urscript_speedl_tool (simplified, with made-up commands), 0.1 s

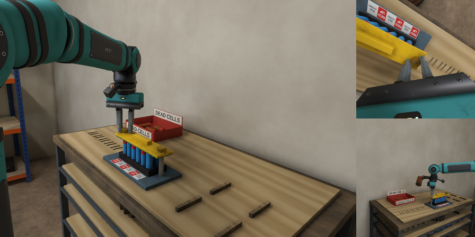R -163 262 813, 0 100 0, -99 0 13, 24. Base. Camera 377, 1 26 97, 100 -5 0

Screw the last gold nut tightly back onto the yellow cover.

speedl(in_tool([-0.003, -0.002, 0.000, 0.00, 0.00, 2.02]), a=5)
rq_move(212)
set_base([0.000, 0.000, 0.00])
